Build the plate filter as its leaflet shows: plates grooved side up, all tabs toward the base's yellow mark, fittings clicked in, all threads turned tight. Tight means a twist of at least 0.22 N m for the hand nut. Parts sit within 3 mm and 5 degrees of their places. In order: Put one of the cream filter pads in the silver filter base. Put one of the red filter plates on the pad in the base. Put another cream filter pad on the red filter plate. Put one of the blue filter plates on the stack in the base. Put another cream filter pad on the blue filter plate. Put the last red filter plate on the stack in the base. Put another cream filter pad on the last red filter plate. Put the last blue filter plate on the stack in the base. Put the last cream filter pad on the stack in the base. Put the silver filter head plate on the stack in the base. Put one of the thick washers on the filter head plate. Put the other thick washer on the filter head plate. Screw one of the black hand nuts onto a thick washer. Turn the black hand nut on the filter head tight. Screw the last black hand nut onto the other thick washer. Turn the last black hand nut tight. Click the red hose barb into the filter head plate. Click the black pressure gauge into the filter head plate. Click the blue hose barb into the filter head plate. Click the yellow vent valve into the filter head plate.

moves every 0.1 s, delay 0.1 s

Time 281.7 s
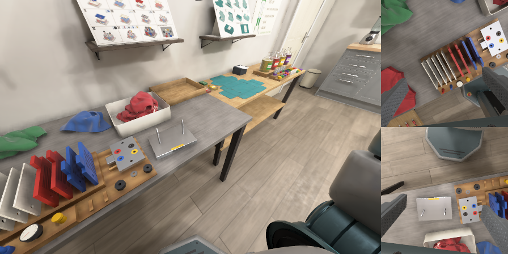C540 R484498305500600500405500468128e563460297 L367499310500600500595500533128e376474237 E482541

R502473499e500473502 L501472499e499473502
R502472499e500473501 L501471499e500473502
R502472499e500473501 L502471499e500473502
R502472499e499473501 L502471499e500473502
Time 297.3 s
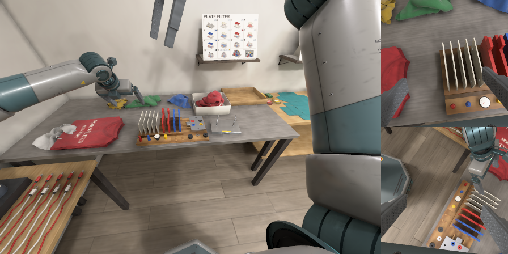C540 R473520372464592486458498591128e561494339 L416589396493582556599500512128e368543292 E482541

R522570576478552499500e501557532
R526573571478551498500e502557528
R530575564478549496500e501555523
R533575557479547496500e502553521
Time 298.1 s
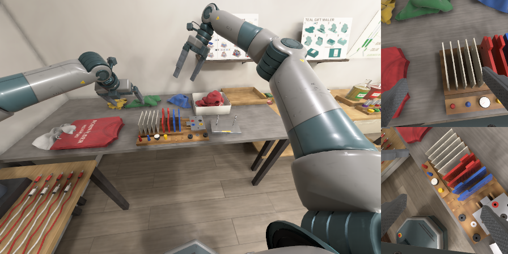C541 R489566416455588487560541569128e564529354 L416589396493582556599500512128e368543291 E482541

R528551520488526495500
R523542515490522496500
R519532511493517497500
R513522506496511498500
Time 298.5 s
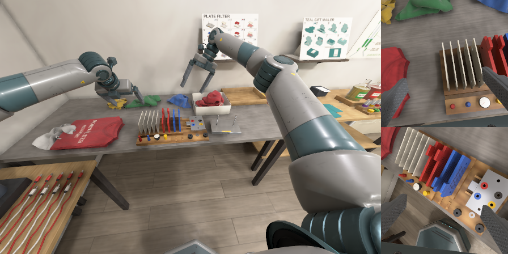C541 R498584424456589488580546539128e566539357 L416589396493582556599500512128e368543291 E482541

R507511502498506498500
hold
hold
hold
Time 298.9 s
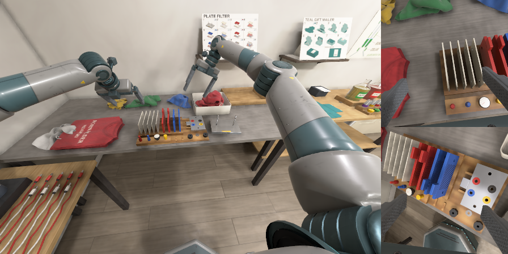C541 R502590426456589488585545529128e567542357 L416589396493582556599500512128e368543291 E482541

hold
R500499498
R500498497
R500498496
hold
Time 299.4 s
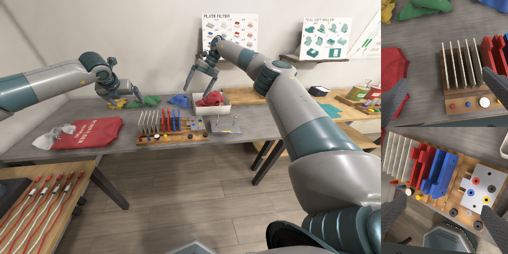C541 R502590426457589488585545529128e567542357 L416589396493582556599500512128e368543291 E482541

hold
hold
hold
R499505496500500501492 L500506498500500500460
R499511494 L500516498500500500460
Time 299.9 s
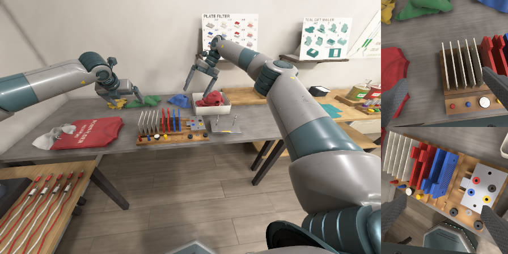C541 R502590426457589488585545529128e567542357 L416589396493582556599500512128e368543291 E482541

R499511494 L500534497500500501460
L500549497501500501460
L499559496501500501460
L499562496501500500469
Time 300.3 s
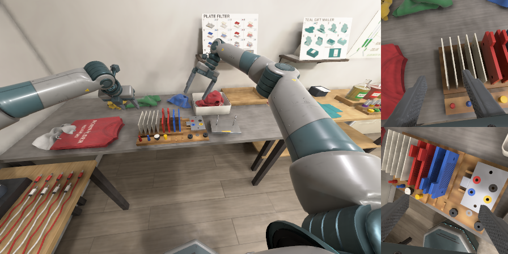C541 R501593425456589488584545529120e570544357 L416598396493582556599500512048e367548292 E482541

L500551496
L500538497
L500521497
hold
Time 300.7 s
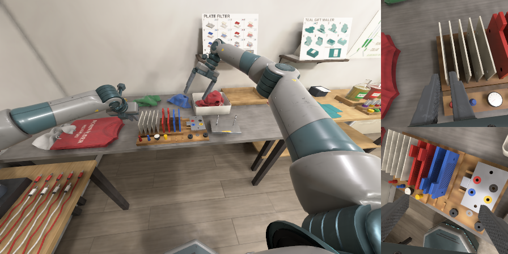C541 R501593425456589488584545529120e570544357 L416616395492582557599500512017e366558291 E482541

hold
hold
hold
hold
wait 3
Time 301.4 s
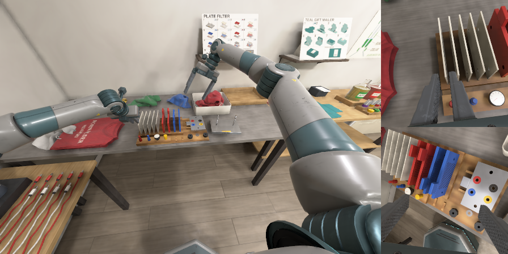C541 R501593425456589488584546529120e570544357 L416618395493582557599500512017e366559291 E482541

L499505501
L499512504
L499523507
L499529510
L499530512
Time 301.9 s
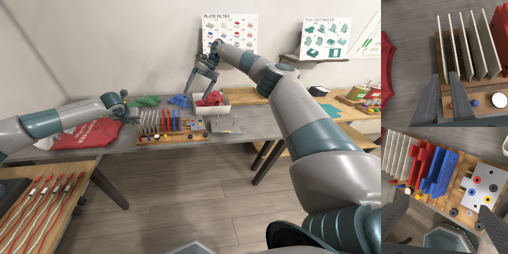C541 R501593425456589488584545529120e570544357 L416623397493582557599500512017e367561292 E482541

L498527512
R500499497 L499521511
L499516509
L499511507
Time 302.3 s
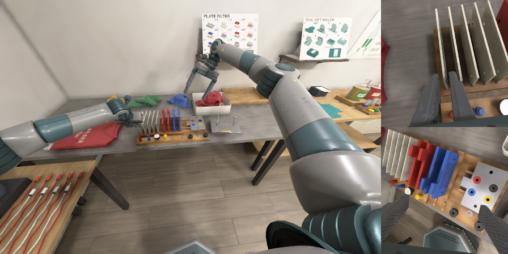C541 R501593425456589488584545529120e570544357 L415632401493582557599500512017e370566293 E482541

R500499498 L499506504500500500496
L499503502
hold
hold
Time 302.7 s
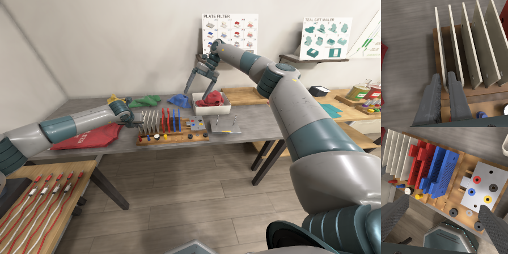C541 R502593425456589488584546529120e570544357 L415635403493582557599500512013e371568295 E482541

L500499499501500500487
hold
L500498499
L500494499500500500500
